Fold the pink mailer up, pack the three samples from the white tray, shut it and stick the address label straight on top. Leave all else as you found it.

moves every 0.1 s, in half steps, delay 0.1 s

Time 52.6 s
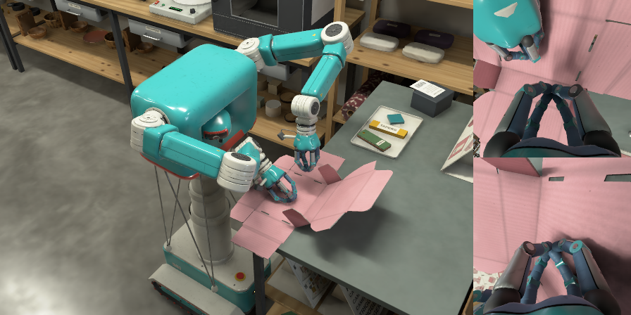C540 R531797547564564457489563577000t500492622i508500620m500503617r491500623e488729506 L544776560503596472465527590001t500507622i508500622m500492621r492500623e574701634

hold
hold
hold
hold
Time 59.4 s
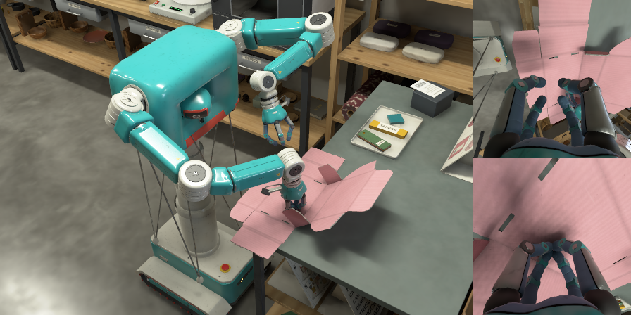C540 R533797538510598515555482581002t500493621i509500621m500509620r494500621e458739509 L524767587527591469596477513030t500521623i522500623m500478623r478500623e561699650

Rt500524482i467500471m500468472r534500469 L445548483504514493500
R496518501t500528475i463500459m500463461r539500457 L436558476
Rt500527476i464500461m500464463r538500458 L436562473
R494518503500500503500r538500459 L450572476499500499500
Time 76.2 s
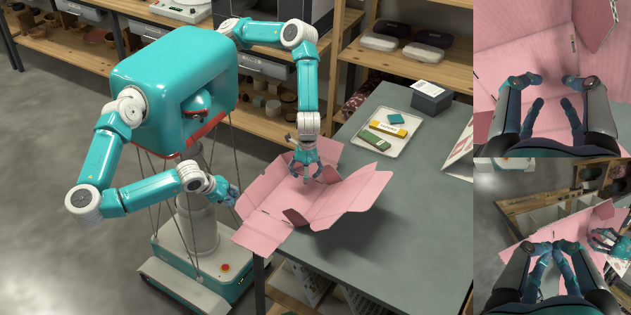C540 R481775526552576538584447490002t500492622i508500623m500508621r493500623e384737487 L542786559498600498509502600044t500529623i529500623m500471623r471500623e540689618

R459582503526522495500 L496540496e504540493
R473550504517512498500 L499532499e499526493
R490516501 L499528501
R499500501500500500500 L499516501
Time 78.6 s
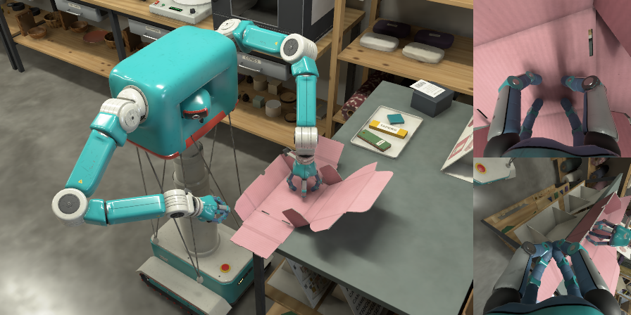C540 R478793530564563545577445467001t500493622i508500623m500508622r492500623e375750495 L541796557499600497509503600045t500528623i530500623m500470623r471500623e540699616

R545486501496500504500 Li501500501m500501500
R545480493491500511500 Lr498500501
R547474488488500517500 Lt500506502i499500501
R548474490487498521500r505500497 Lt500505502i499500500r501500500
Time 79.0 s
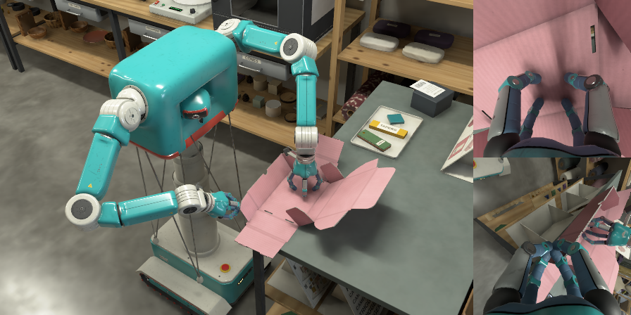C540 R487789529562567542579447469000t500493623i509500623m500504620r492500624e386750492 L542796558499600497509503600049t500533624i531500624m500471623r468500624e540698616

R548474498482496525500 Lt500504502
R545470507480492528500 Lt500503501i498500500
R546474517477488531500 Lt500502501r502500500
R546482525475484529500 Lt500501501i498500499r502500499
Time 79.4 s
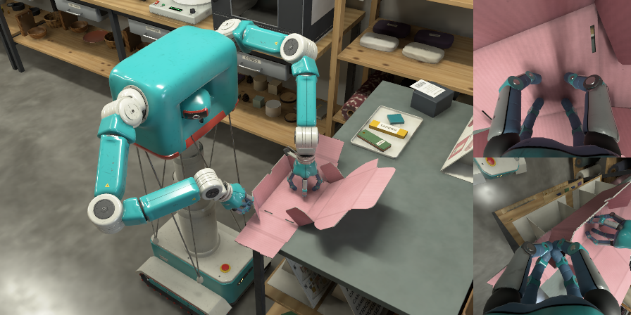C540 R496784529549580536587457477000t500493622i509500623m500505620r492500623e401747489 L542796558499600498509502600049t500533624i530500624m500471623r469500624e540698616

R542492535477482525500 Lt500500501r503500499
R532498542480482522500t500503499 Lt500499500r503500499
R526506547481484521500
R521514549480488519500 Lt500499500
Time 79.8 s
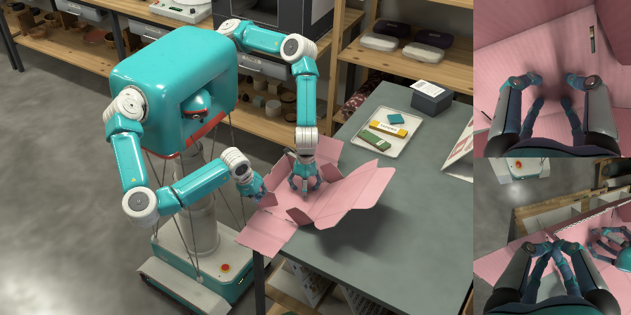C540 R504783536528592526596473494000t500493623i508500623m500505620r492500623e425743490 L542796558499600498509502600048t500532624i529500623m500471623r471500623e540699616

R512522547478486518500i496500498 Lt500498501
R503524541480484516500
R501508518491492508500 Lt500497501
R500496500
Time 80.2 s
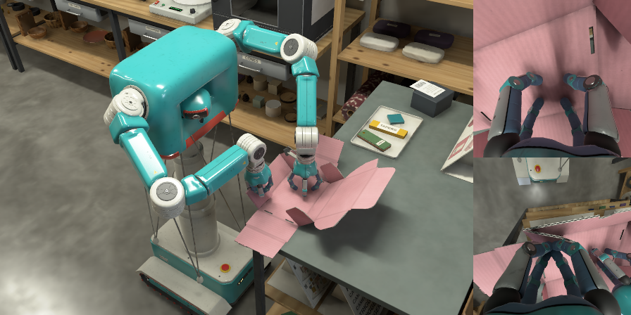C540 R506787546512598514599487508000t500493623i508500623m500506621r492500623e441742497 L542796558499600498509502600047t500531624i528500623m500471623r471500623e540699616

Lt500497500
R499498499501500499500
Lt500496500
Lt500496500
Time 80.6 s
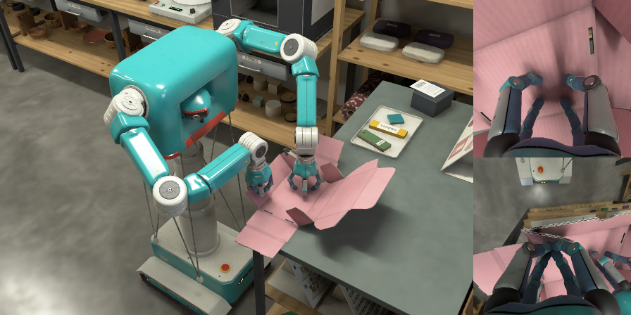C540 R506787546512598514599487509000t500493623i508500623m500506621r492500623e442742497 L542796558499600499509501600046t500531624i528500623m500471623r472500623e540699616

L500498500500500500500
hold
Ri496500498
L499498501t500500499
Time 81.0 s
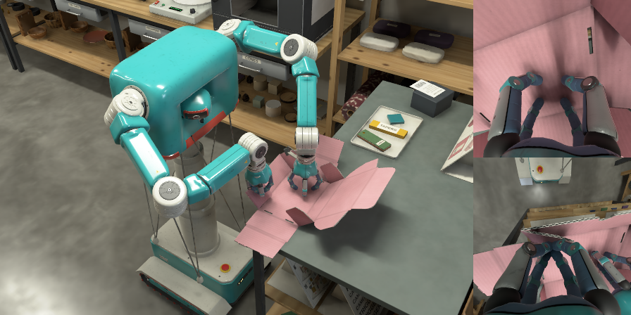C540 R507787546512598514599487508000t500493623i508500623m500506621r492500623e441742497 L542796558499600500510500600043t500527624i528500623m500472623r472500623e540699615

hold
R497486494503504497500 L497500500t500501499
R496458479512510489500 L496508501496500501500t500501500
R495436466520514484500 L493512501
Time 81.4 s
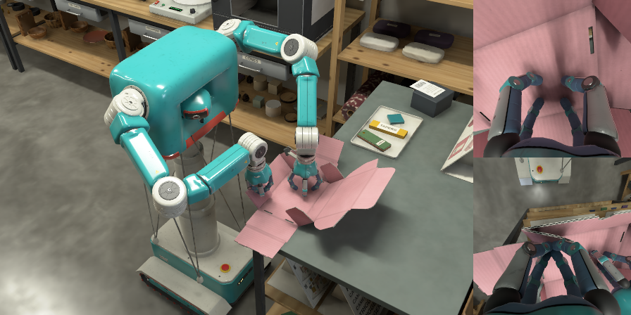C540 R507786545513598515599486507000t500493623i508500623m500506621r492500623e441741496 L542797558499600499509501600042t500527623i528500623m500472623r472500623e540699616

R494430464520512484500 L493512501499500501500t500501501r499500501
R495440474514508486500 Li501500501
R497466489 Lt500502501
hold
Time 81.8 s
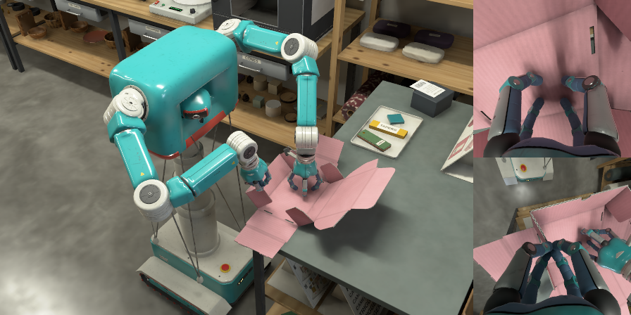C540 R506771539527593526596473496000t500493623i509500623m500506621r492500623e430738490 L542797558499600497509503600043t500528623i528500623m500472623r472500623e541698616

R500498500 Lt500502501
hold
Li502500501
Lt500503502
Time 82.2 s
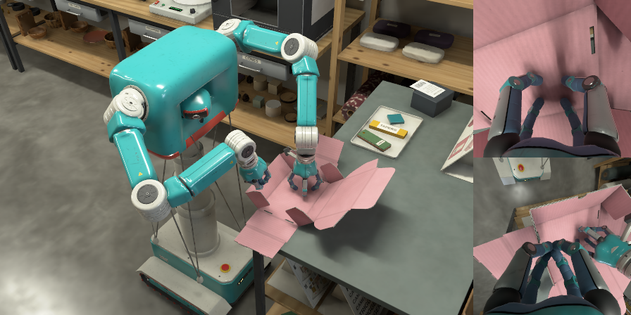C540 R506771539527593526596473496000t500493623i509500623m500506621r492500623e430738490 L542797558499600497509503600043t500528623i528500623m500472623r472500623e541698616

R499498499499498499500 Lr499500501
R488498490495480489500t500498499i501500499m500505501r500500499
R476498481489458477500t500487500i512500500m500516502r488500500
R471498475485448473500t500480500i520500500m500523502r480500500
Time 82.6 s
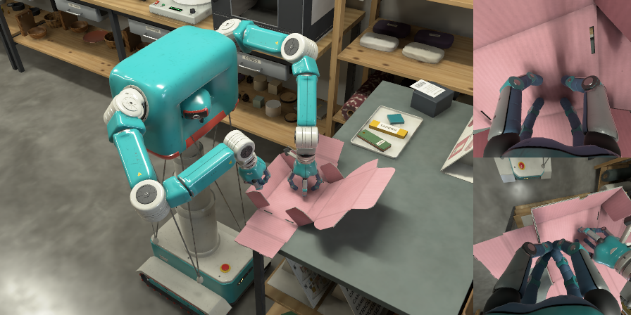C540 R505771538528592526595470502000t500493623i509500623m500506621r491500623e428738489 L542796558499600497509503600043t500528623i528500623m500472623r472500623e541698616

R470498474481446471500t500482501i519500501m500520502r480500501 Lt500504502i502500501
R471498475481446471500 Lr498500501
R469498477481448471500r494500500
R469496477478448471500i502500500m500502500 Lt500504501i503500501
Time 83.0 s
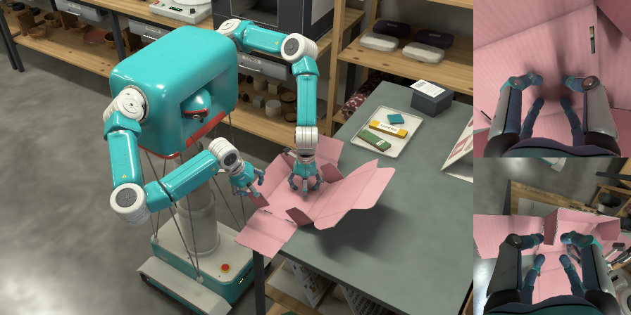C540 R498771532539588527574453547043t500472623i528500624m500529623r471500624e412736485 L542796558499600497509503600043t500528623i528500623m500472623r472500623e541698616

R471496475475448471500
R470500474475450471500m500499500r501500500 Lr498500500
R468504472477454470500i499500500
R466512464482464470500
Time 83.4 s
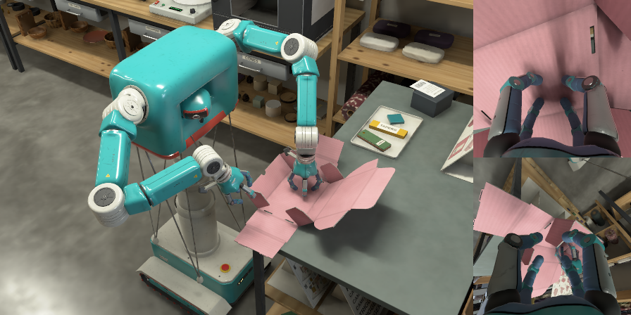C540 R491771526548584526540452578044t500472623i529500624m500529623r471500624e397733484 L542796558499600497509503600043t500528623i528500623m500472623r471500623e541698616

R463522455488474470500 Lt500504502
R459538445499486470500
R458550438509496472500
R463556441512500475500 Lt500505501
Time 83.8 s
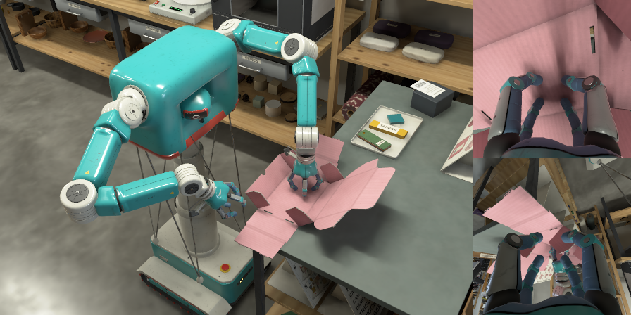C540 R484776517560575529517452586043t500472623i528500624m500529623r472500624e382732486 L542796558499600497509503600043t500528623i528500623m500472623r471500623e541699616

R473558451509502478500 Lr500500501
R488562467506502486500 Lr501500500
R503564483503500492500
R516554499 Lt500504502
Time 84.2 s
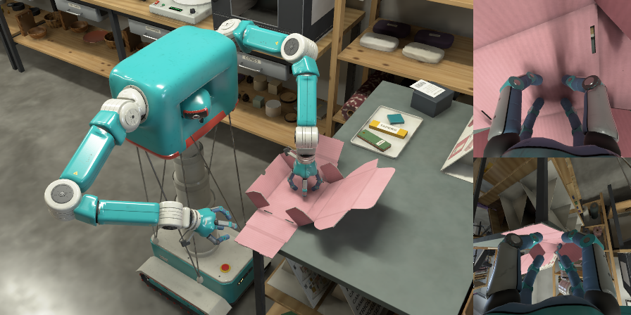C540 R478790506571562533510445583043t500472623i528500624m500529623r472500624e371740493 L542796558499600497509503600044t500529623i528500623m500472623r470500623e541699616

R521544510
R524526519
R525512526
R522496526e521502493 Lr501500500
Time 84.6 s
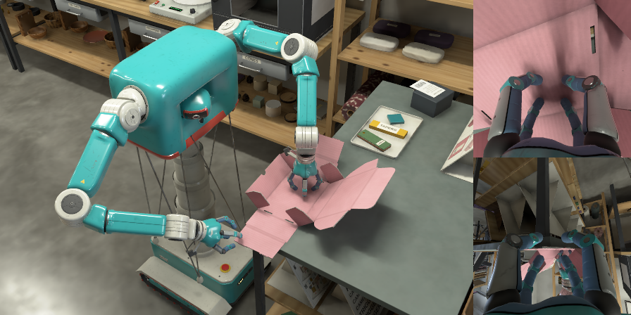C540 R482799507572561533509444583043t500472623i528500624m500529623r472500624e375746493 L542796558499600497509503600044t500529623i529500623m500472623r471500623e541698616

R518488522 Li503500500r501500500
R511478512
R504470504 Lr501500500
R506462500498498504500
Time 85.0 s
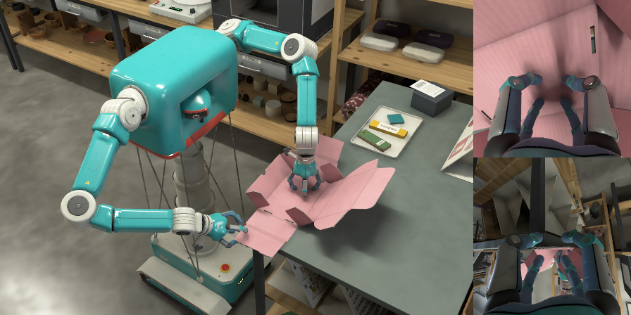C540 R486796512572561533509444583043t500471623i528500624m500529623r472500624e378745492 L542796558499600497509503600044t500529623i530500623m500472623r472500623e541699616

R511456500497496506500
R517446503496492507500
R518438510494490508500 Lt500505502i500500501r499500500
R521434522496488507500
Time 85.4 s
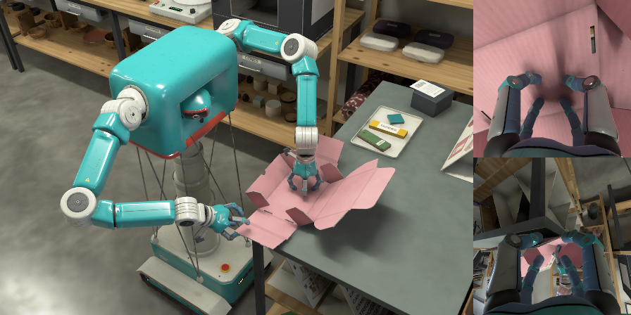C540 R489786513567565535508447584044t500471623i528500624m500529623r472500624e383739488 L542796558499600498509503600044t500529623i531500623m500472623r472500623e541699616

R523434530496486507500
R526438536496486507500 Li499500500
R529444542496486507500
R533450549496488507500t500501499
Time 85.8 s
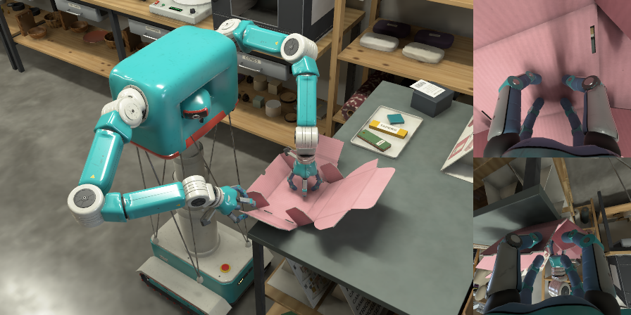C540 R493774519561569538503449586044t500471623i528500624m500529623r472500624e390736486 L542796558499600497509503600044t500529623i530500623m500472623r471500623e541699616

R537456553496488507500
R538466555493490507500 Li498500500
R541476558493494507500 Lt500504501
R542486562494496508500
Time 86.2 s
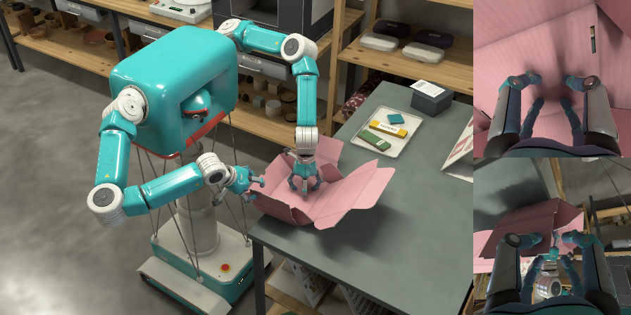C540 R502765532553575540498453588044t500471623i528500624m500529623r472500624e409735484 L542796558499600497509503600044t500529623i530500623m500472623r471500623e541699616

R541496560493496510500 Li498500500
R534502550493498507500t500501500
R523504533494500506500 Li498500500
R499500499 Li497500500
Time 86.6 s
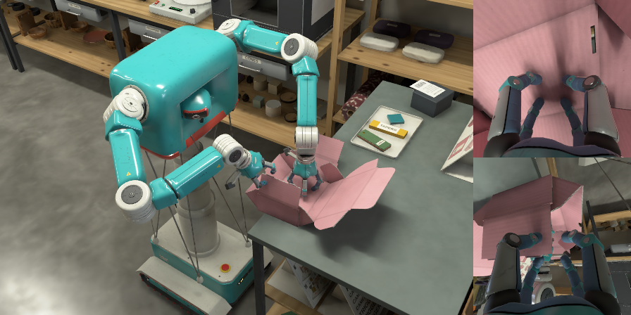C540 R509764543548579538499457590044t500471623i528500624m500529623r472500624e422735487 L542796558499600497509503600044t500529623i530500623m500472623r471500623e541699616

R475498465500500500500 Lr501500500
R456502437504500496500
R447506421506500494500
R444518418507500493500t500500501 Lt500503502
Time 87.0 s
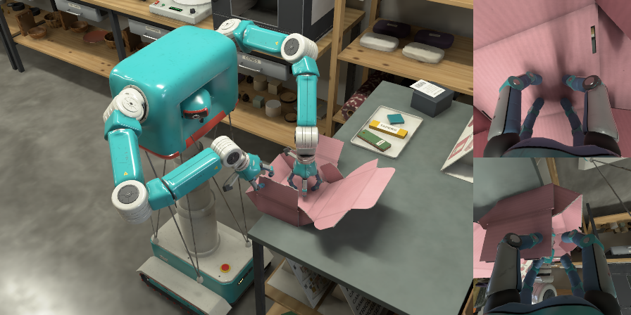C540 R505765537548579538500457590043t500472623i528500624m500529623r472500624e416734485 L542796558499600497509503600044t500529623i529500623m500472623r471500623e541699616

R447526421507498493500
R450512418501498499500
R454490420496500507500
R470486448494500508500
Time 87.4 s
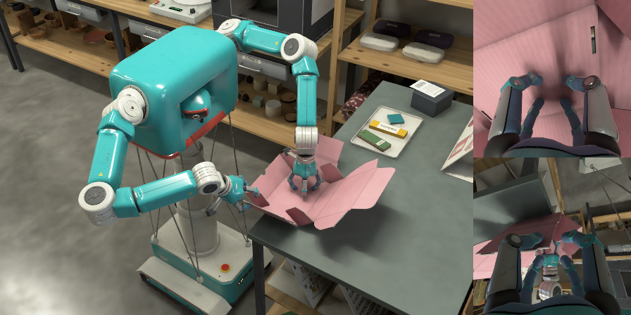C540 R492768516550577540498455589043t500472624i528500624m500529623r472500624e393730484 L542796558499600497509503600044t500529623i527500623m500472623r472500623e541699616

R489492483
R499498499
Re499494499 Li501500500
hold
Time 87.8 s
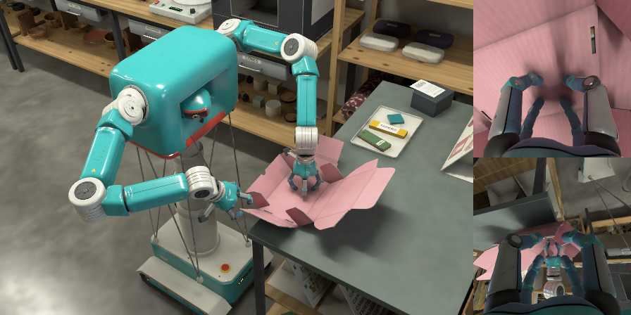C540 R489767512548579539499457590043t500472624i528500624m500529623r472500624e392729484 L542796558499600498509503600044t500529623i527500623m500472623r472500623e541699616

hold
R505498523476502504500t500504500i496500500m500497500r504500500
R510496548450502509500t500505498i494500498m500495498r506500498 Li501500500
R516492560442500511500t500512496i483500494m500484495r516500494 L496514504497500503500
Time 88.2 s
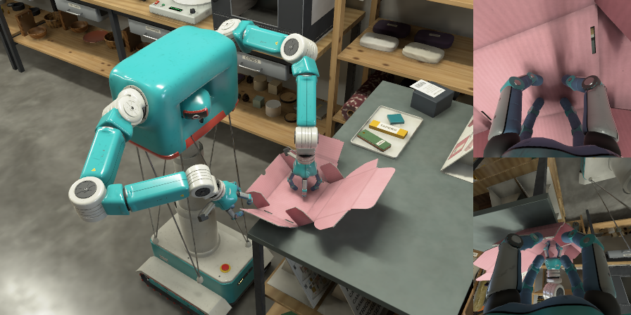C540 R490767515546584528500468595040t500474624i527500624m500527623r473500624e398726482 L542796558499600498509502600044t500529623i528500623m500472623r472500623e541699616

R514492558442502511500t500501500i499500500m500498500r501500500 Li501500500
R514492556443502510500
R514492556443500510500t500495502
R517498556447500511500
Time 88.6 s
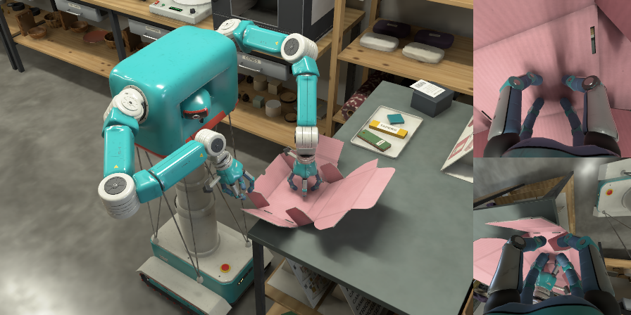C540 R493766526539592495502505600030t500478623i521500622m500522622r479500622e416725483 L542796558498600497509503600044t500529623i528500623m500472623r472500623e541699616

R521508554456502509500e633490550
R527528546473502506500e601492548
R532544533489500503500e560508534
R527546513e526524522
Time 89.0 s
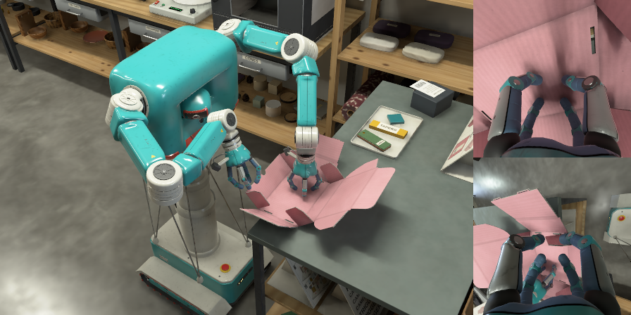C540 R497769537533588466501536593035t500475623i524500623m500524623r476500623e443723492 L542796558498600497509503600043t500528623i529500623m500472623r472500623e541699616

R518540496e503522506
R514536489e493516498
R512532486e492518500
R507518490
